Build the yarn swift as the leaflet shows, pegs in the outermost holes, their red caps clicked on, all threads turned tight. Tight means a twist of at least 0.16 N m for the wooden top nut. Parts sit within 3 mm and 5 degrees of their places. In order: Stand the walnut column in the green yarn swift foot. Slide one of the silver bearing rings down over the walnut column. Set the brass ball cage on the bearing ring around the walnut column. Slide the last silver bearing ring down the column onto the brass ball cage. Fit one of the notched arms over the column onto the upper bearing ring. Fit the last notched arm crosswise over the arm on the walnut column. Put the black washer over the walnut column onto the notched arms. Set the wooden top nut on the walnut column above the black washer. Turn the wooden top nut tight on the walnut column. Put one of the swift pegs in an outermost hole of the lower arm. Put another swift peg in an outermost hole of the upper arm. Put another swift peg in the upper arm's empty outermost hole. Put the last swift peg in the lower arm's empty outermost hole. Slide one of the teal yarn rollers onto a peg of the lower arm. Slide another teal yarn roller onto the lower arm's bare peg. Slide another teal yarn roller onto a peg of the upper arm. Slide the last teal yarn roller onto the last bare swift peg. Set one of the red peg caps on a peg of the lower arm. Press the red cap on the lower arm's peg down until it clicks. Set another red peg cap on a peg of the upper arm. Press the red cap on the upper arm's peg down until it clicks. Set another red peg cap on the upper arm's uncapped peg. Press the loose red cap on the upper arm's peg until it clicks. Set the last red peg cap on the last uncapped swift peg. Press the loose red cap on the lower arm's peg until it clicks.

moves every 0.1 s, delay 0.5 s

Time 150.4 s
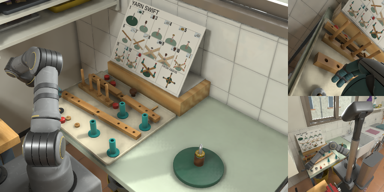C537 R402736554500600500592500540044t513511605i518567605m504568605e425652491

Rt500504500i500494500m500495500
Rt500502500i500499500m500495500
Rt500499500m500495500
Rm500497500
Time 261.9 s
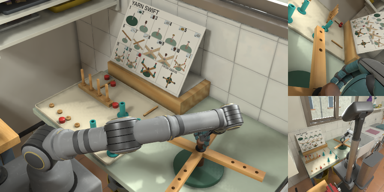C537 R549714468500600500463500593030t513517605i518560605m504560605e488661420

Rt501514497m500496498
R500500500i499492498m500495499
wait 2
R500500500500512500500t502520495i500487497m500493498
R500500500500525500500t503529490i500481494m500490497
R500500500500543500500t503530489m500490496
R500500500500557500500t503530489i498480493m500489496
R500500500500566500500
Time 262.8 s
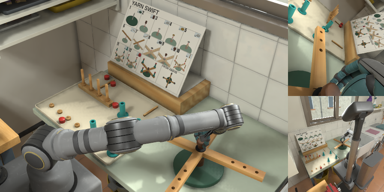C537 R549714468500600500462500593027t513519604i517559605m504558605e488661420

R500500500500571500500
R500501500500572500500
R500502499500571500500
R500502499500566500500
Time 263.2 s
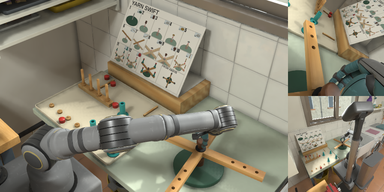C537 R549714468500600500496500600025t512520604i519558605m503557605e482652415

R500502499500559499500
R500501499501553499500
R500501499501548499500
R500501499500544500500
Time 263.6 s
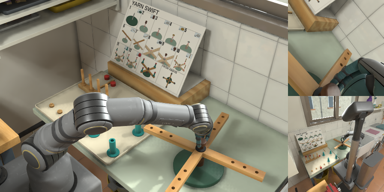C537 R549714469499600499565501576025t512520605i517558605m502557605e468636420

R500501499499540500500
R500501499499538500500e495503532
R500500499498536500500
R500500499498536500500
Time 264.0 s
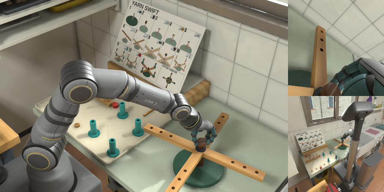C537 R549714469500600501597500525025t512520604i517558605m502557605e460629439

R500500499498535500500
R499500499498533500500
R499501500498524500500
hold
